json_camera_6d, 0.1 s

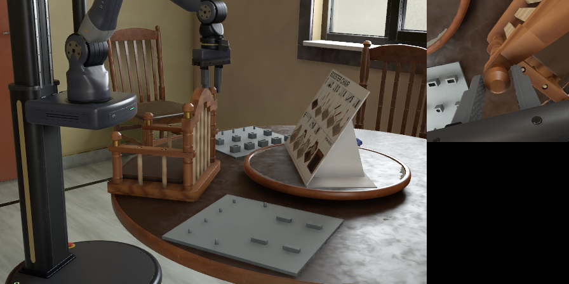R -6 -155 1597, -1 96 27, -76 17 -63, 35. Base. Camera 535, 1 -96 -27
{"arm": {"position": [-0.006, -0.155, 1.597], "rotation": [0.652, 0.209, -0.729, -0.758, 0.171, -0.629], "gripper": 0.035}, "base": [0.000, 0.000, 0.000]}

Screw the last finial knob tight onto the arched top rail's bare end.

{"arm": {"position": [-0.006, -0.155, 1.597], "rotation": [0.652, 0.209, -0.729, -0.758, 0.170, -0.630], "gripper": 0.000}, "base": [0.000, 0.000, 0.000]}
